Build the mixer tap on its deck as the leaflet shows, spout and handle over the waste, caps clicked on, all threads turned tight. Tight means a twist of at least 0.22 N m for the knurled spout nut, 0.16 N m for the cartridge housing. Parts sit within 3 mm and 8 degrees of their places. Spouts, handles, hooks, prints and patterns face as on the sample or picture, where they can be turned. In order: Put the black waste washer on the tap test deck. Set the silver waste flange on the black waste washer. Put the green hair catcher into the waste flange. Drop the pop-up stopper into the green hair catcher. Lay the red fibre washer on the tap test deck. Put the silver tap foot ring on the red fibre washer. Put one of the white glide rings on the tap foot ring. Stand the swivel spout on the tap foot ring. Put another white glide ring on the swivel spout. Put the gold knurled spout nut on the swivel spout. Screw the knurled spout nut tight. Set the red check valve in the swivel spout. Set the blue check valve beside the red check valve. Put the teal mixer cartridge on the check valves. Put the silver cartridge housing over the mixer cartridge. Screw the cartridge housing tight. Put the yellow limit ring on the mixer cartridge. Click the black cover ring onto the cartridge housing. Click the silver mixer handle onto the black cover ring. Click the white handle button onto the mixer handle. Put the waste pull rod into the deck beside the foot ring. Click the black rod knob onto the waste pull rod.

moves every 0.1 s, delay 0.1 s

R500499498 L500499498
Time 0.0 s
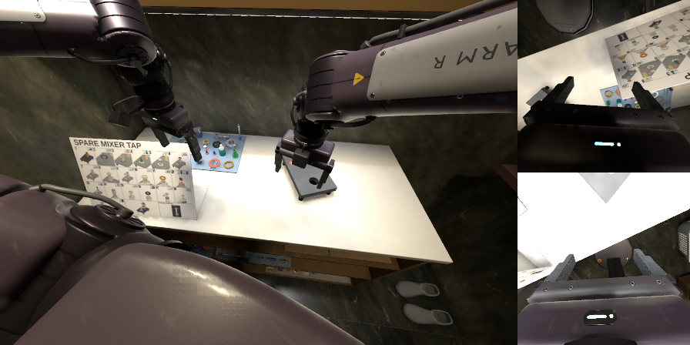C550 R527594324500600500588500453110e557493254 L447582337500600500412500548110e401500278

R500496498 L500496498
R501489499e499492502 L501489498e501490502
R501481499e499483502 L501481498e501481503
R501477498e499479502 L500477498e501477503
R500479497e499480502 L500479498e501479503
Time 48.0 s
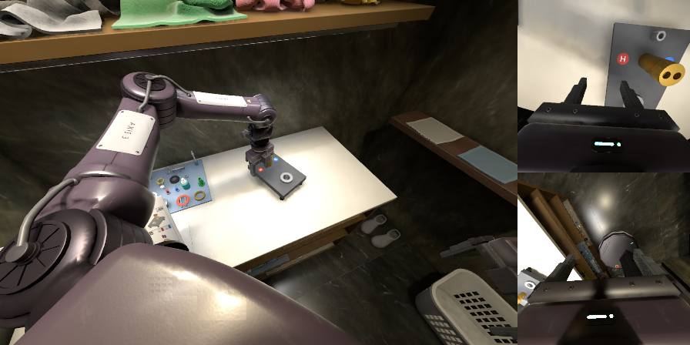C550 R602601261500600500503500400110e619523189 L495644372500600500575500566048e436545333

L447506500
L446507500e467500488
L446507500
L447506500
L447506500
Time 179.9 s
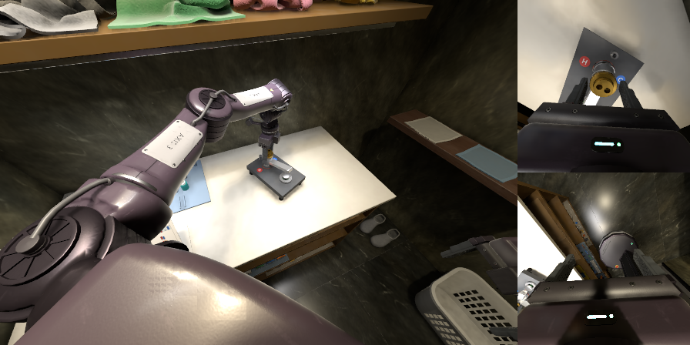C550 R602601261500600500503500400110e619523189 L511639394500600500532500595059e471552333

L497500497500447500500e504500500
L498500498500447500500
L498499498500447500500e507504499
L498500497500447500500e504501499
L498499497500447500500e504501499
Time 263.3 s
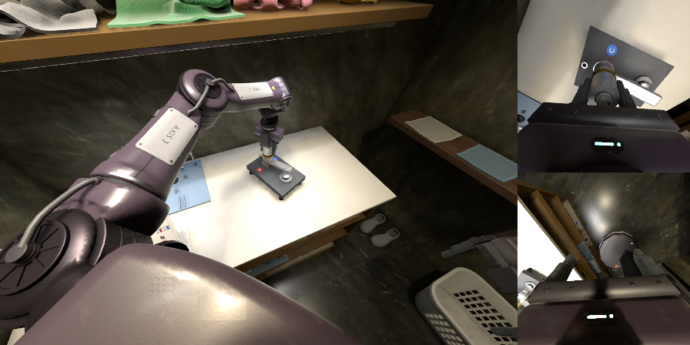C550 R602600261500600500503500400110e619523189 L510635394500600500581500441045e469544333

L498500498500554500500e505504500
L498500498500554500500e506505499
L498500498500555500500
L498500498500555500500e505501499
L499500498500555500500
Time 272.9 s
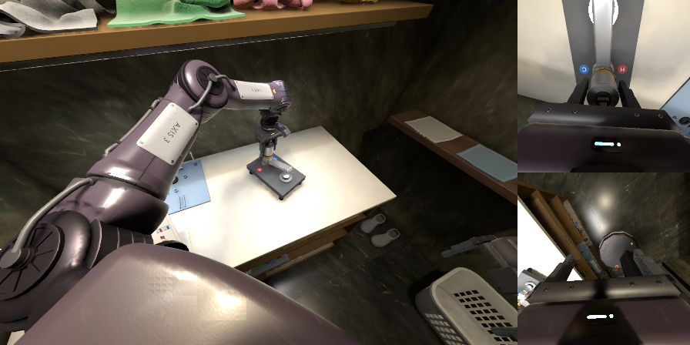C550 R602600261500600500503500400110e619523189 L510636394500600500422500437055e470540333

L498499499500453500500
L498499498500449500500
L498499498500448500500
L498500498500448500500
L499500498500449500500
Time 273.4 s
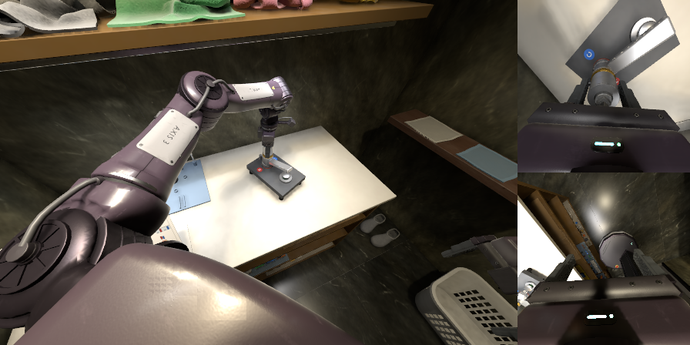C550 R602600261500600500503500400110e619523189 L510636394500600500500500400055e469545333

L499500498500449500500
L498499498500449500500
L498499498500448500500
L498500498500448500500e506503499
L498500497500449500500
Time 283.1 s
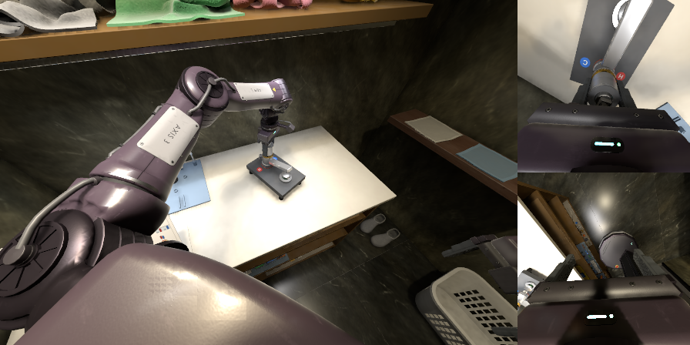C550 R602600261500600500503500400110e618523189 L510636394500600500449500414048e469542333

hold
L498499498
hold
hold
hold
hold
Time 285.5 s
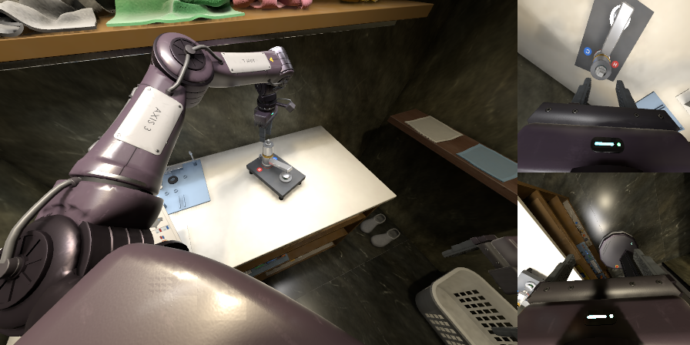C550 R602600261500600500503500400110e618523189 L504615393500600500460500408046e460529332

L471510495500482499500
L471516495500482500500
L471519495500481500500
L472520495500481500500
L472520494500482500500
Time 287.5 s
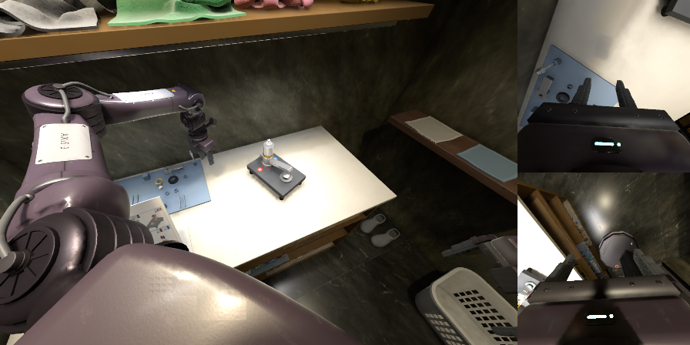C550 R602600261500600500503500400110e619522189 L439641384500600500584500446046e408546320

L469507494500481500500
L468507494500482500500
L469507495501482500500
L469507495501482500500
L469507494500482500500
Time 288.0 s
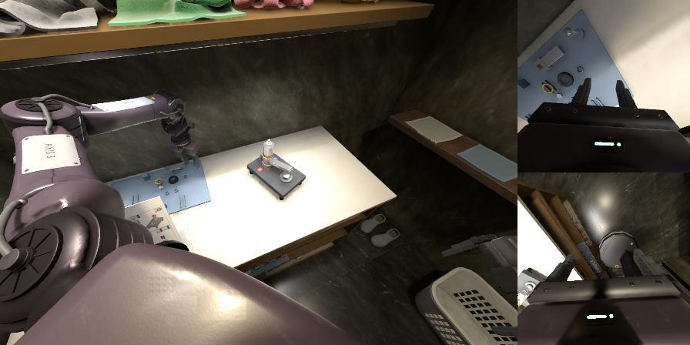C550 R602600261500600500503500400110e619522189 L422645381500600500598500479046e401549314

L470507494500481500500
L470507494500481501500
L469508494500482501500
L469507494500482500500
L469507494500482500500
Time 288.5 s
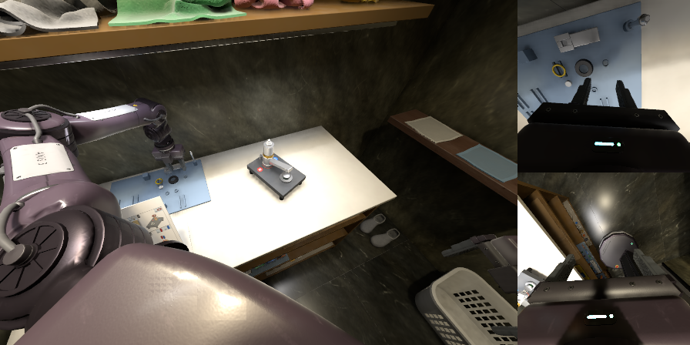C550 R603600261500600500503500400110e619522189 L405650379500600500599500514046e397551310

L470507494500481500500
L469507494500481500500
L470507494501482500500
L471507494501483501500
L474506494500484501500
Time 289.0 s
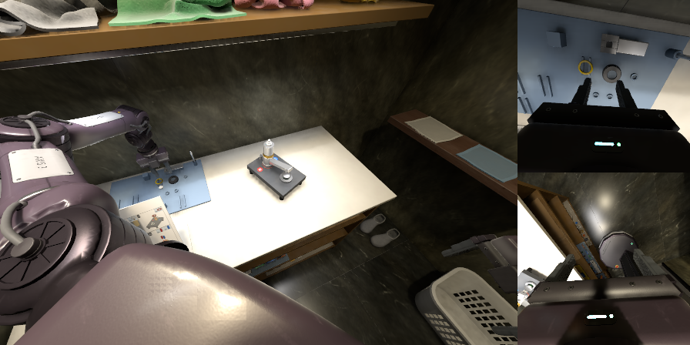C550 R603600261500600500503500400110e619522189 L389654376500600500589500545046e396553309

L481506496500488500500
L487507497500493500500
L494507498500497500500
L499506498
L500503499
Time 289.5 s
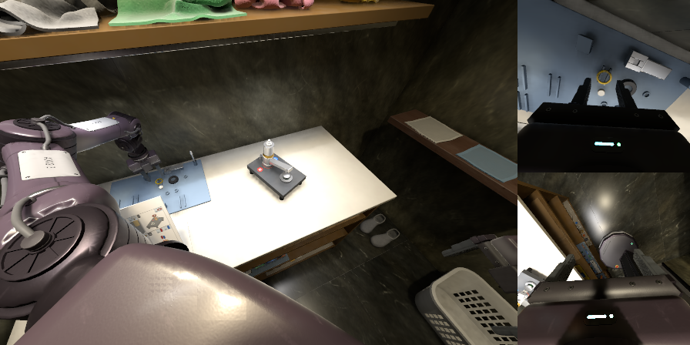C550 R603600261500600500503500400110e619522189 L380659375500600500579500561046e397555310

hold
hold
hold
hold
L502498498
L503498499500499500500
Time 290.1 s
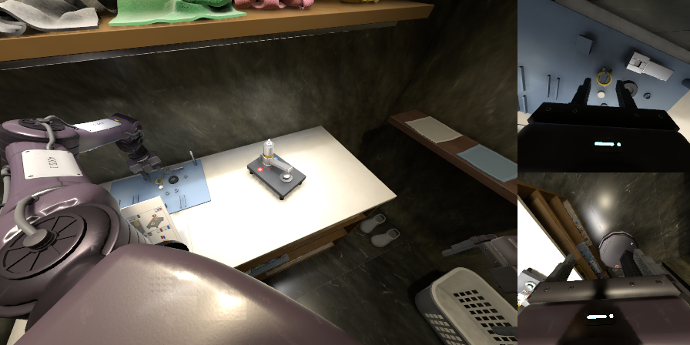C550 R603600261500600500503500400110e619522189 L380660375500600500579500561046e397555311

hold
hold
hold
L500506498
L500513498
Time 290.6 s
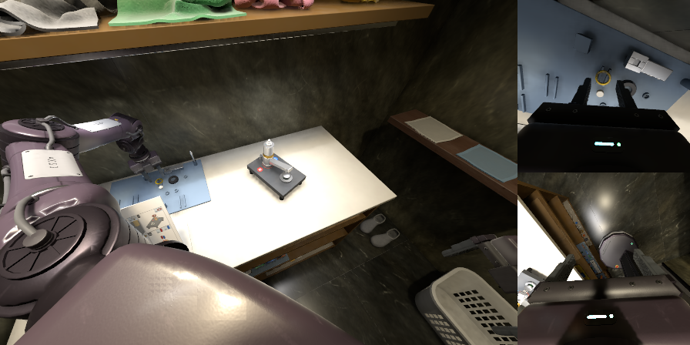C550 R603600261500600500503500400110e619522189 L380660375500600500579500562046e397555311

L500513498
L500509499
L500505499
L501502499
L501500498501500501500
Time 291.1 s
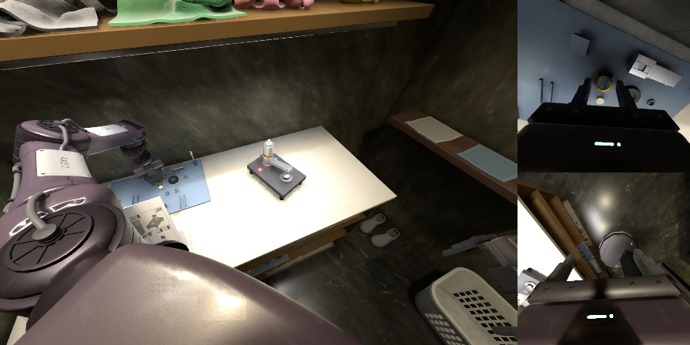C550 R603600261500600500503500400110e619522189 L380666375500600499579500562046e399557313

hold
L500499499
L500499499500500500460
L500499499500500500460
L501499499500500500460
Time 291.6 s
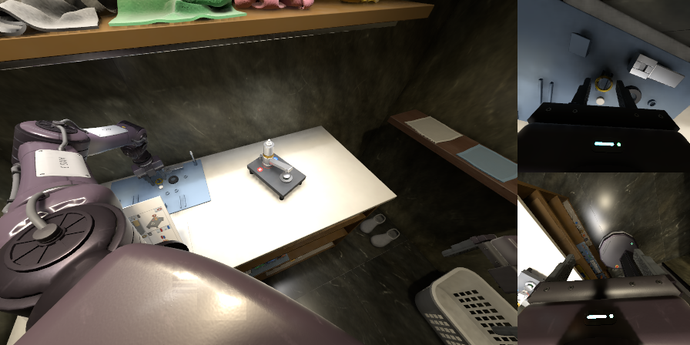C550 R603600261500600500503500400110e619522189 L380666375499600500579500562046e399557312

hold
L501498498500500500460
L500498498500500500468
hold
hold
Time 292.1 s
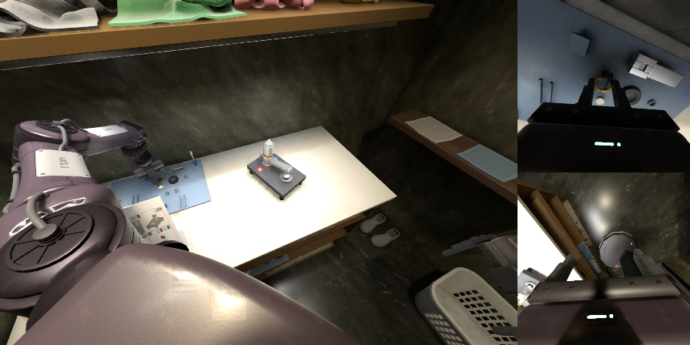C550 R603600261500600500503500400110e619522189 L380666375500600500579500562032e399557312

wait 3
L501485499
L504472499
L515471500
L528476502
L541480505500499500500
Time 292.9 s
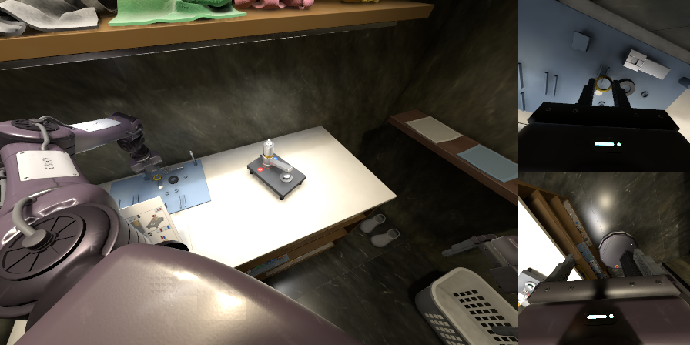C550 R603600261500600500503500400110e620522190 L385656376500600500579500562032e396554309

L549484506
L552485506
L553485506500499500500
L553485506
L553485506500499499500
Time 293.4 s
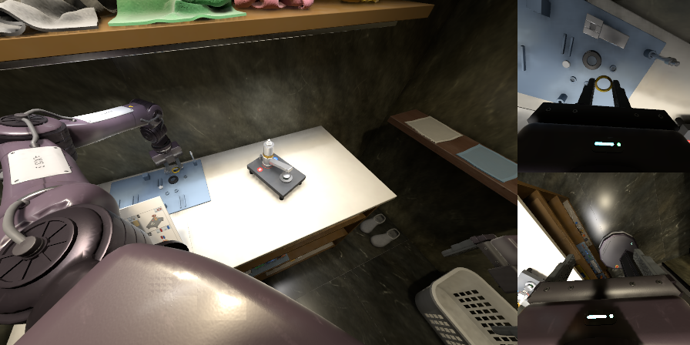C550 R603600261500600500503500400110e619522189 L408649379499600500578500563032e397552311

L553485506500499499500
L553485506499499500500
L553485507500499500500
L553485506500499500500e528493520
L553485506500499500500e531489521
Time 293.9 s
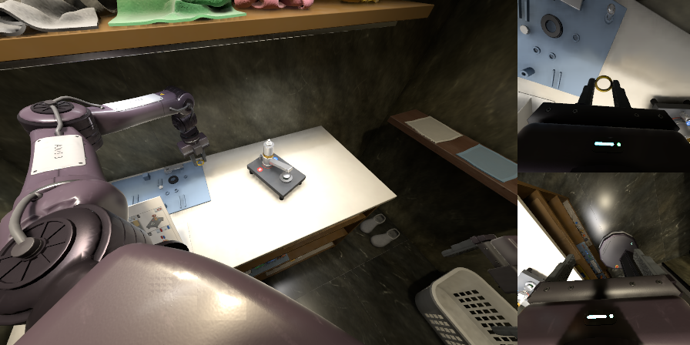C550 R602600261500600500503500400110e619523189 L440640384500600500576500565032e410550322

L553484506500499500500e536486521
L552485506e538484519
L551485507500499500500e540487517
L551483506e543487515
L551481506500499500500e544488512
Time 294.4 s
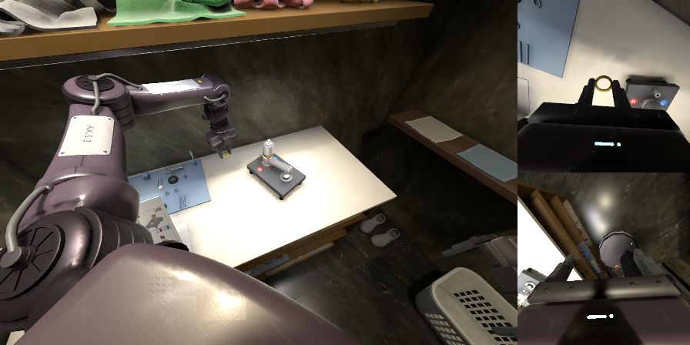C550 R602600261500600500503500400110e619522189 L466633388499600500575501566032e425543330

L549477506501499499500e544487509
L546473505e546484506
L544469505500499500500e549483502
L542470505e552485499
L541479505500499500500
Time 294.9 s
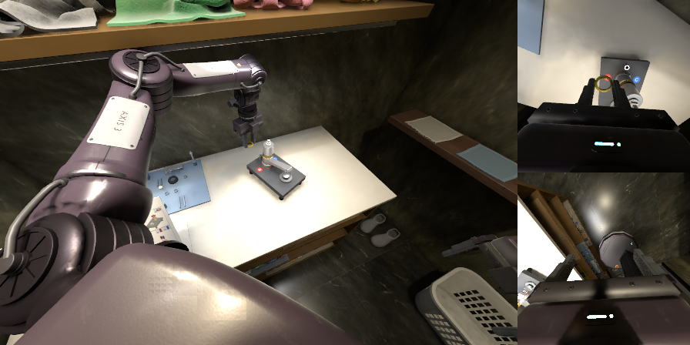C550 R602600261500600500503500400110e619523189 L492620391500600500574500567032e448535334

L538489505
L529497503
L519500501
L508507500
L500512499
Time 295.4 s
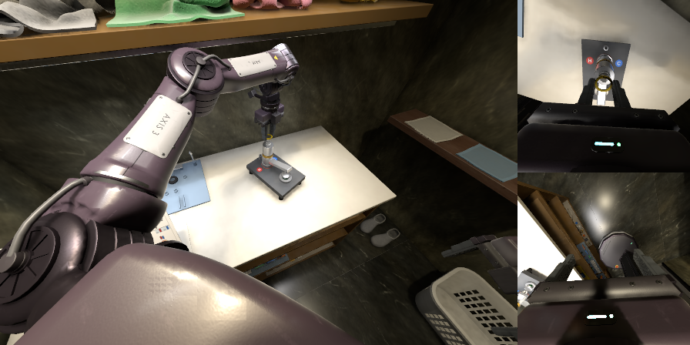C550 R602600261500600500503500400110e618523189 L510614394499600500574501568032e470535332

L497512498
L497508498
L498505498
hold
hold
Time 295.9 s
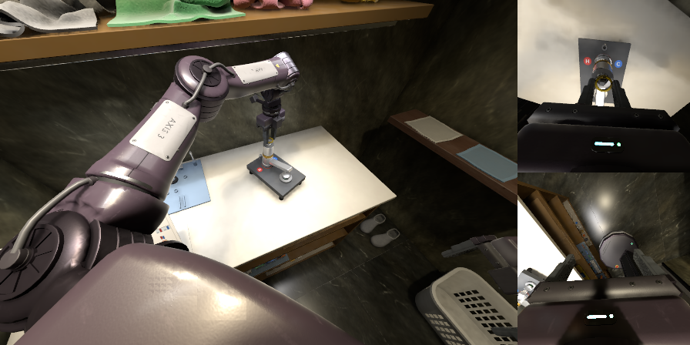C550 R602600261500600500503500400110e619523189 L511620394500600500573500568032e471538332

hold
hold
hold
L497500497
L495500497
hold
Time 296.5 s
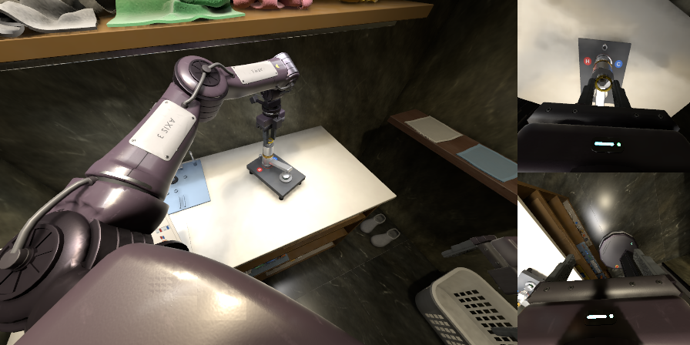C550 R602600261500600500503500400110e618523189 L511620394500600500574500568032e470538332

hold
hold
L498504498
L498509497
L498509498
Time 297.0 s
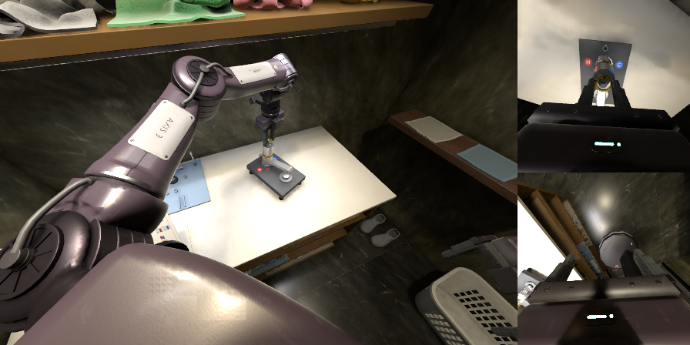C550 R602600261500600500503500400110e618523189 L510622394500600500574500568032e469539333

L498507498
L498505498
L498505498
hold
hold
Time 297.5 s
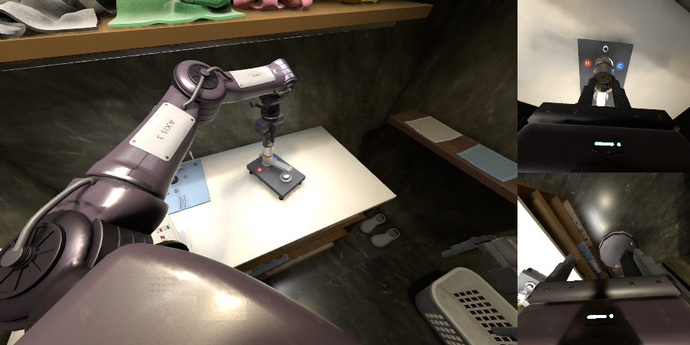C550 R602600261500600500503500400110e619523189 L510624394500600500573500568032e469540333

hold
L499501498
L499500498500500500511
hold
hold
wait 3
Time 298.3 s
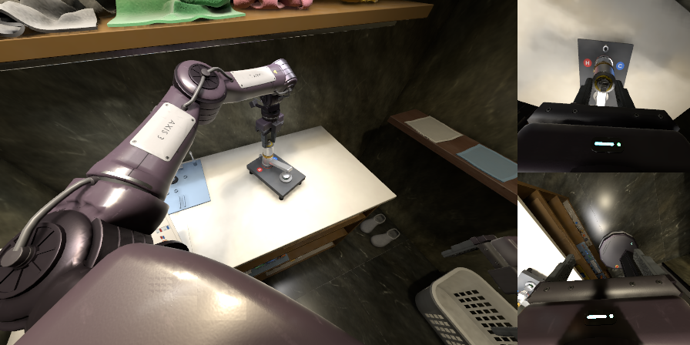C550 R602600261500600500503500400110e619523189 L511624394500600500573500568043e469540333

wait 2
L498486498
L495474499
L486474500
L473483500500499500517
L459493502500498500500
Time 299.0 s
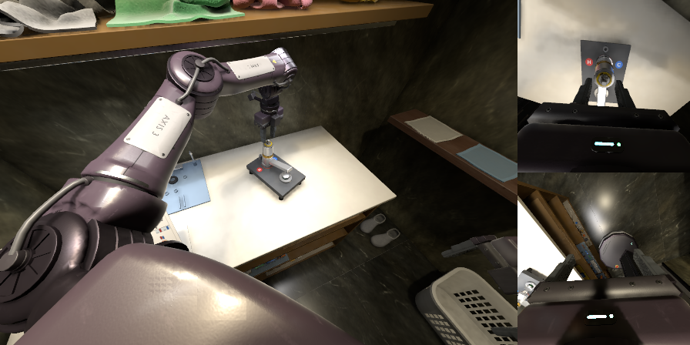C550 R602600261500600500503500400110e618523189 L508616394500600500574500568043e467536332

L448503503500498500500
L446514503500498499500
L449522502500498499500
L453529500500498500500e472510500
L456533499
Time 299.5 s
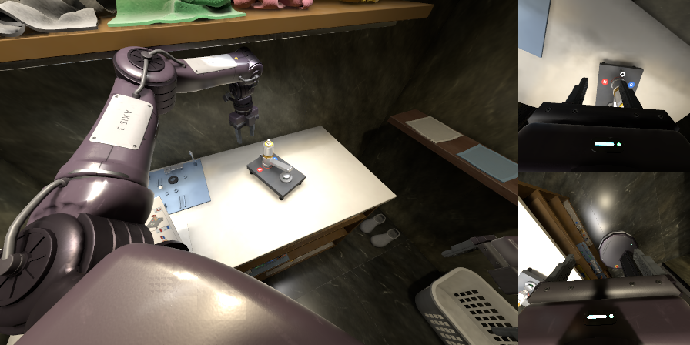C550 R602600261500600500503500400110e619523189 L481621396500600500571500571060e442536333

L458534499500498500500
L457535499
L456535499500498500500
L456534499e481523498
L455531498501498500500e481525495
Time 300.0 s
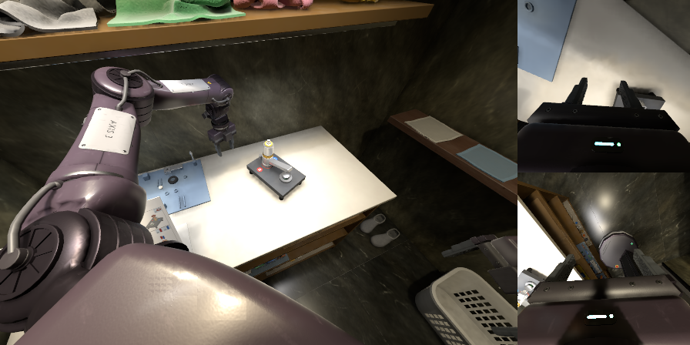C550 R602600261500600500503500400110e619522189 L457641397500600500568500573060e429546332

L453529495
L452524491500498500500
L451519488
L450514484501498500500
L449509481e469508483
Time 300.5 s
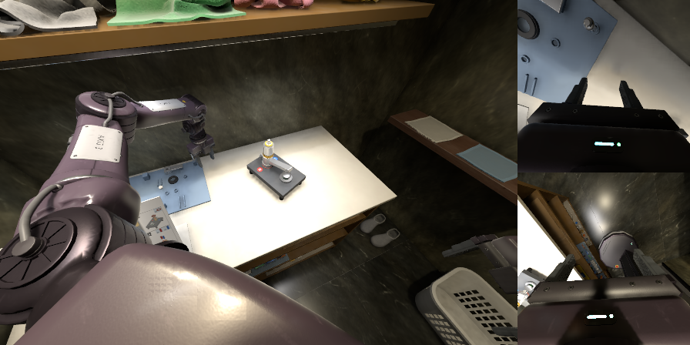C550 R602600261500600500503500400110e619522189 L431655393500600500566500575060e415552325

L449505479500498500500e472506482
L449503478
L452502479500499500500
L457502480500498500500
L467501484
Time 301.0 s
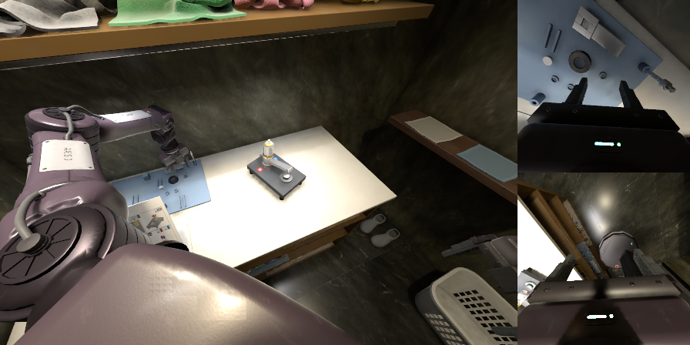C550 R603600261500600500503500400110e619522189 L406658383500600500564500577060e403554317

L478501489
L488502493
L495503496
hold
L500500499
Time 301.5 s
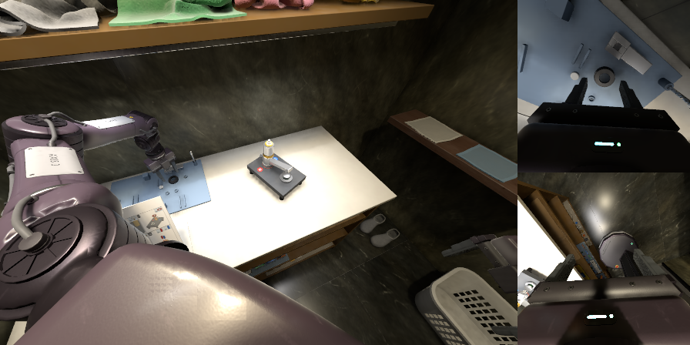C550 R603600261500600500503500400110e619522190 L395660378500600500563500578060e399554312

L500499499
hold
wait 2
L502498499
L503498499
L503498499
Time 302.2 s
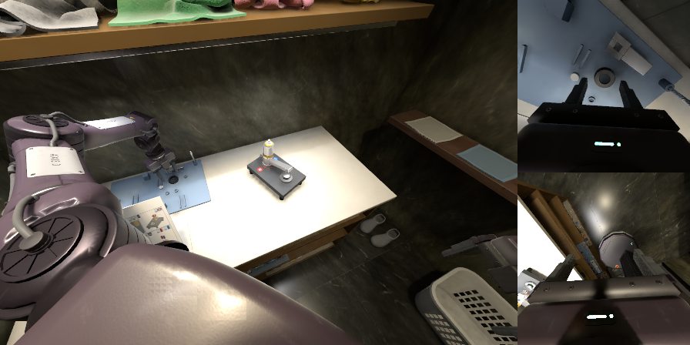C550 R603600261500600500503500400110e619522189 L395660379500600500563500578060e399554313

hold
hold
hold
L500508499
L500517499
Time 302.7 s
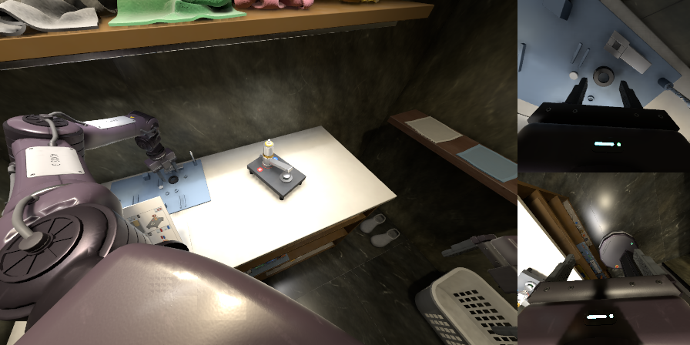C550 R603600261500600500503500400110e619522189 L396660379500600500563500578060e399554313

L500517499
L500512499
L500507498501500501500
L500504498
hold
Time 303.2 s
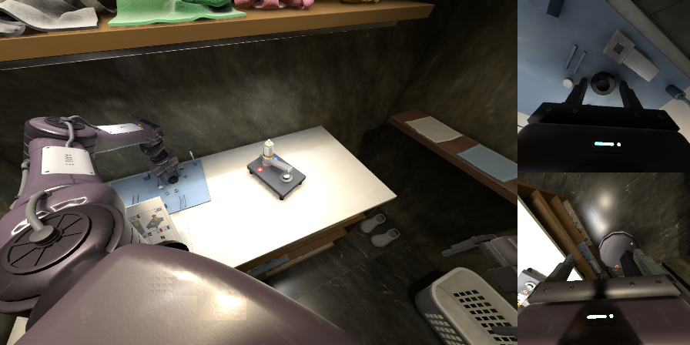C550 R603600261500600500503500400110e619522189 L396668379500600500563500578060e402557315

hold
L501499499500500500460
L501499499500500500460
L500499499500500500460
L500498498500500500460
L501498498500500500460
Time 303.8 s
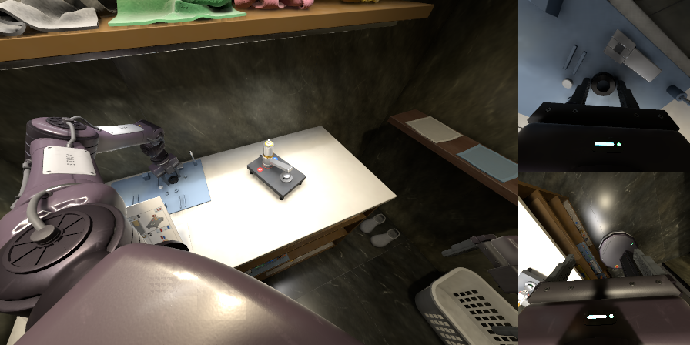C550 R603600261500600500503500400110e619522189 L396668379500600500563500578047e402557315

L501498499500500500490
L500499499500500500490
L500499499500500500490
hold
hold
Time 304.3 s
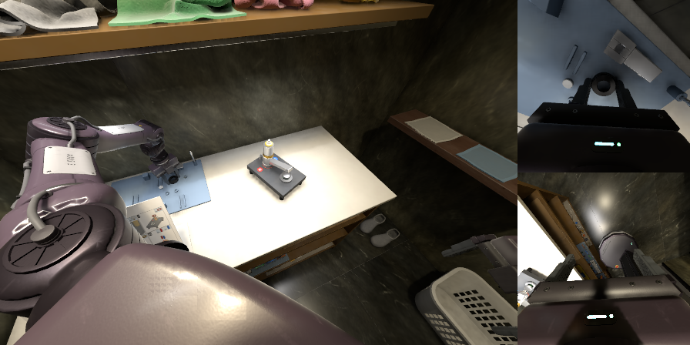C550 R603600261500600500503500400110e619522189 L396668379500600500563500578046e402557315

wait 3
L500486498
L502474499
L509473501
L518480505500501500500
L531489511
